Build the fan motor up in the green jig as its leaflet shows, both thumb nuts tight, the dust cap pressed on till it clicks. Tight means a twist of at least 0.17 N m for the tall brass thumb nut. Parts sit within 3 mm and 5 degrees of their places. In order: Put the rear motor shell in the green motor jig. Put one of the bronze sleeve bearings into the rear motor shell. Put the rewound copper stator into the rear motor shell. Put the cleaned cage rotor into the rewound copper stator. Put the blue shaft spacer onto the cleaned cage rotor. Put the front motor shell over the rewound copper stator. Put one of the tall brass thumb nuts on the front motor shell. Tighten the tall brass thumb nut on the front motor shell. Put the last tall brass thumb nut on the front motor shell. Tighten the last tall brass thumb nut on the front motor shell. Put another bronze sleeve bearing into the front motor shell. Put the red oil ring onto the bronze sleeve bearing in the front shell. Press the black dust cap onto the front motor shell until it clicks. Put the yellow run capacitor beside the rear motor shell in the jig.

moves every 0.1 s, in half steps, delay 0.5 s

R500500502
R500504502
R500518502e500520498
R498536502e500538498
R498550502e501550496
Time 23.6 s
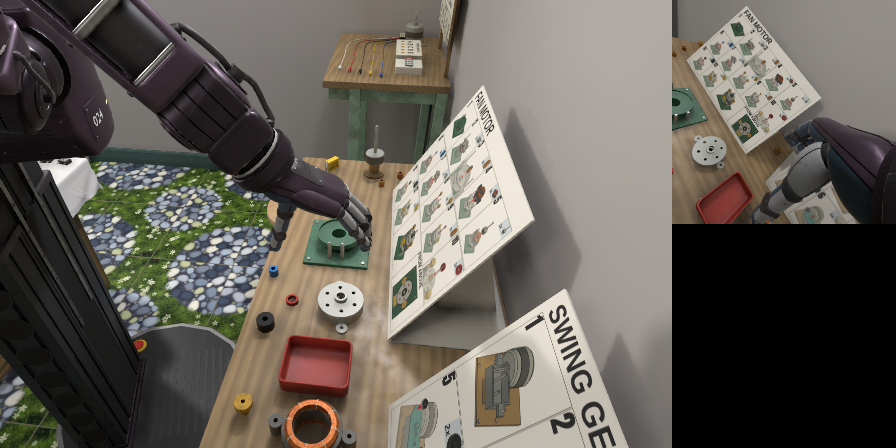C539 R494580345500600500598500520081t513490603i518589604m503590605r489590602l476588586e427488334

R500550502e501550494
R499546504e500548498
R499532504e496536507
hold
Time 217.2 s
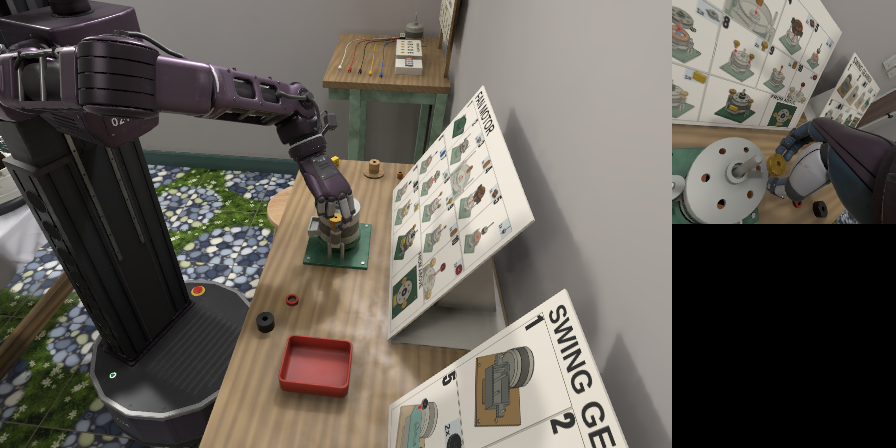C539 R498614399500600500564500423030t511518604i520559605m505560605r492533551l482533546e435544377

R534462475500482500500e493500492
R520484486500490500500l500500501
hold
hold
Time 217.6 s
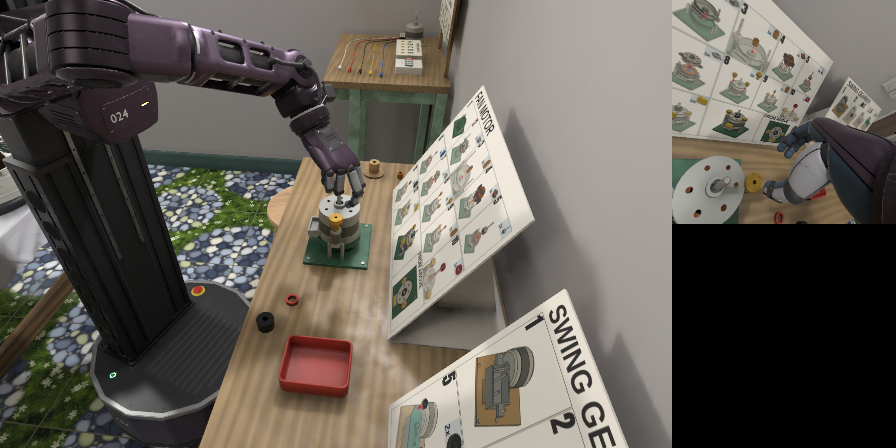C539 R501599397500600500575500433038t513513604i520564605m505564605r492534554l481533548e431534375

R497498503
hold
hold
hold
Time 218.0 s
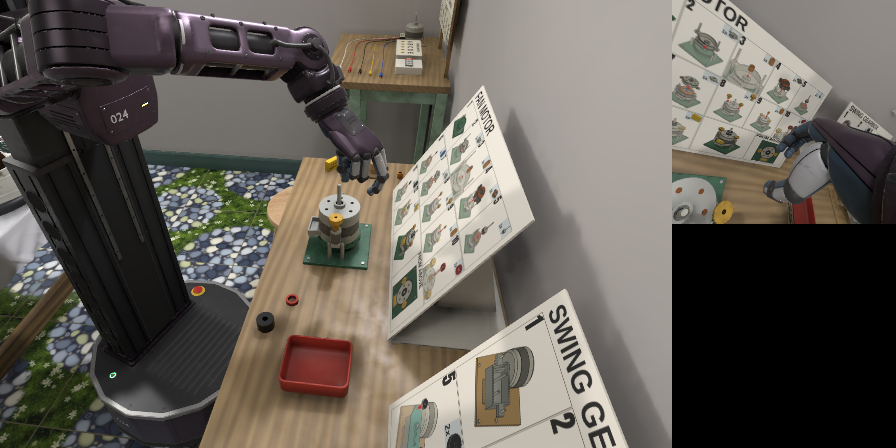C539 R508591392500600500583500445038t513514604i520564605m505565605r492534555l482533549e429533373

B502499506
B505498518
B509497531
B512496543
B515495553
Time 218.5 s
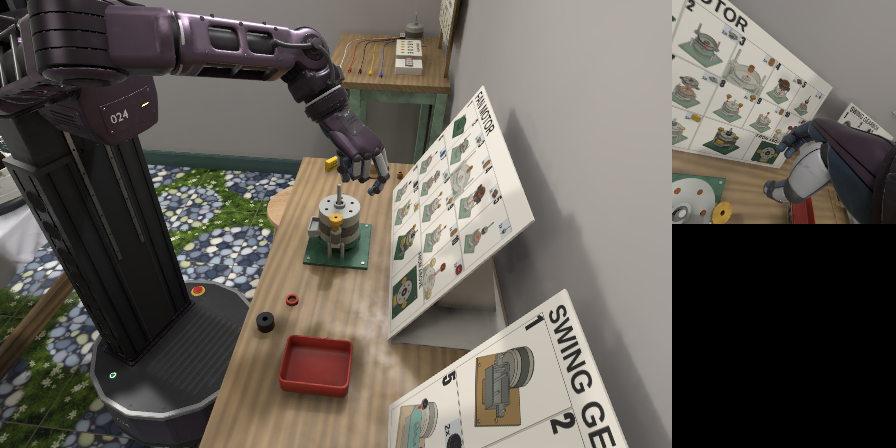C539 R508591391500600500583500445038t513514604i520564605m505564605r492534555l482533550e429533373

B518494563
B520493570
B521493575
B522493578
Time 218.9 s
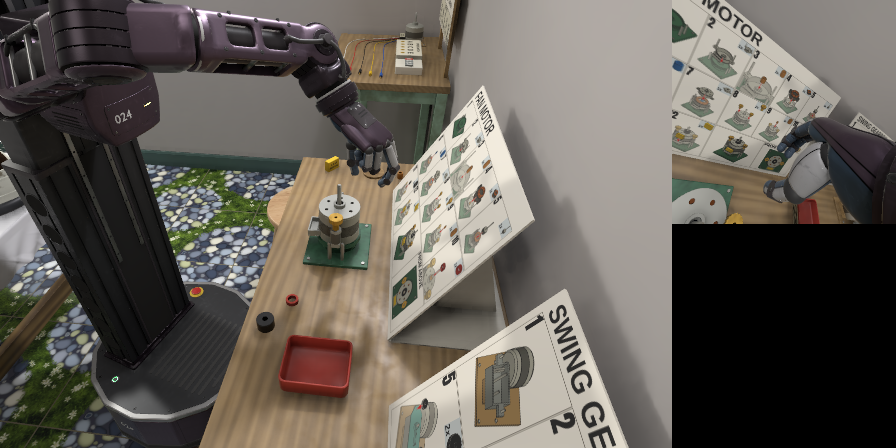C539 R514591398500600500587500450038t513514604i520564605m505565605r492534555l482533550e434533374

B523492580
B522492578
B521493574
B519494569
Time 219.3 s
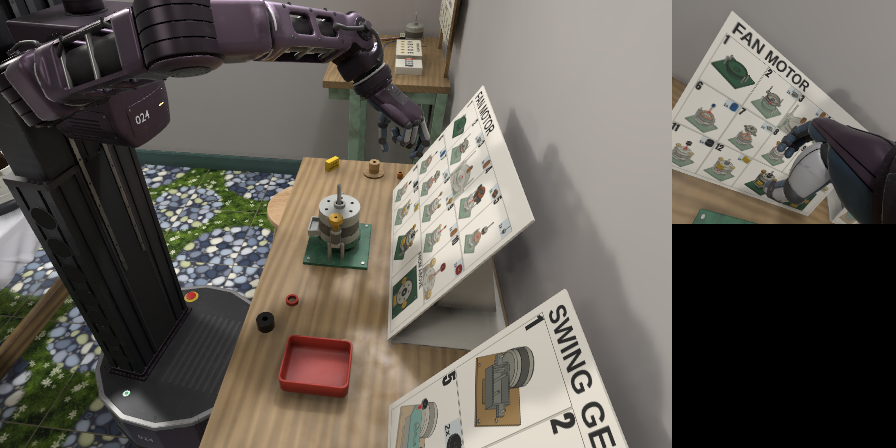C539 R529591420500600500594500467038t513514604i520564605m505564605r492534555l482533550e454533381

B517494561
B514495551
B511496540
B508497527
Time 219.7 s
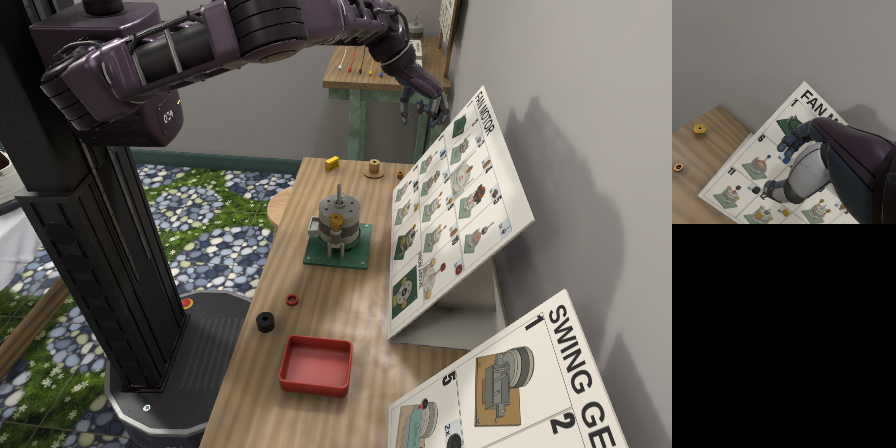C539 R541591450500600500599500489038t513514604i520564605m505565605r492534555l482533550e477533395

B504498514
hold
hold
hold
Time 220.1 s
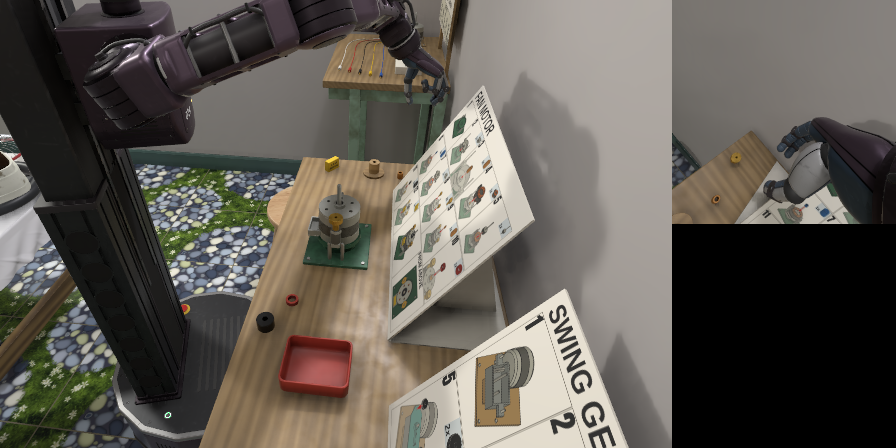C539 R545591473500600500600500506038t513514604i520564605m505565605r492534555l482533550e492533409

hold
R502502502
R512514503500496500500
R524532501500490500500
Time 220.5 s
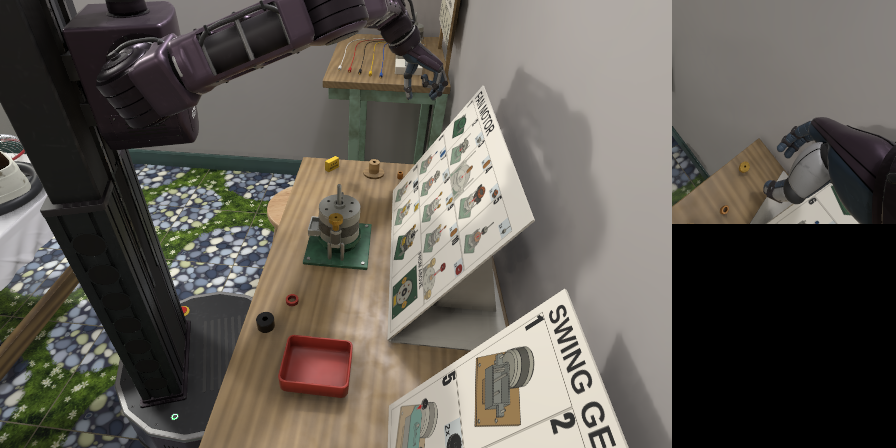C539 R545591478500600500599500510038t513514604i520564605m505564605r492534555l482533550e496533414

R534556501500484500500
R539576500500480500500
R538592502500478498500
R532596503500476498500e513568507
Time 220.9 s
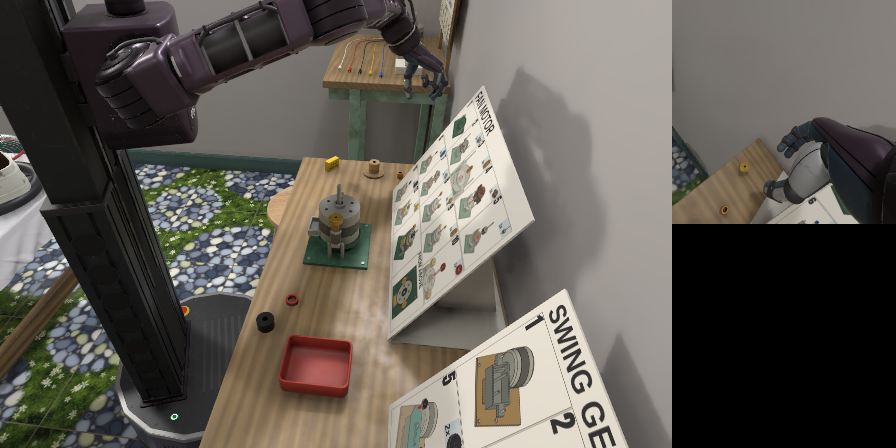C539 R546591478500600500599500510038t513514604i520564605m505564605r492534555l482533550e496534414

R522594503500476498500e508560508
R512582503500480498500
R504564501500486498500
R500544500500490500500
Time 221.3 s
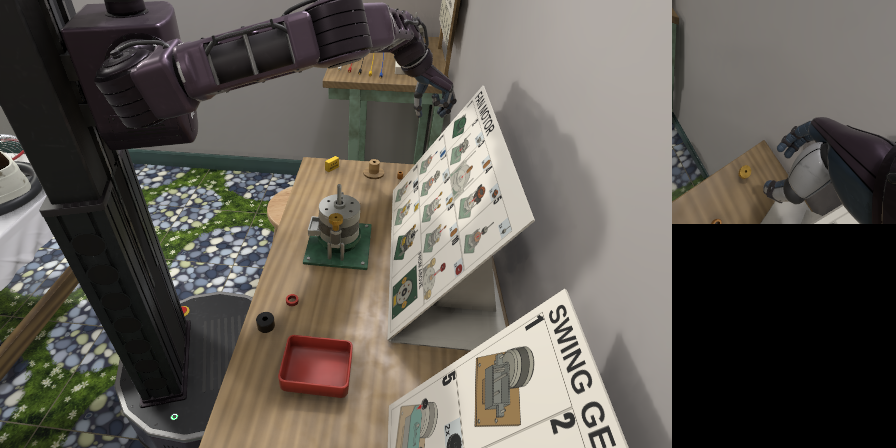C539 R553604478499600500598501522038t513514604i520564605m505565605r492534555l482533550e499542415

R500522500
hold
hold
hold
